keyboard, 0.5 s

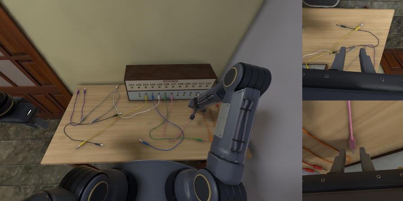R 324 732 499, 23 87 44, -89 0 46, 29. L -391 390 193, 0 99 11, -100 -1 5, 28. Base. Head 0 52. Camera 772, 0 79 61, 100 0 0

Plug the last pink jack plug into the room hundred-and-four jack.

R> f20 x29
